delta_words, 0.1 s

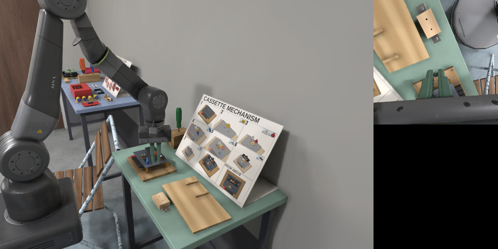R -103 479 797, 0 100 0, -99 0 -16, 8. Camera 607, 1 40 92, 100 -2 0

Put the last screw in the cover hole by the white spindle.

R left 9 away 44 ccw 28 close 8
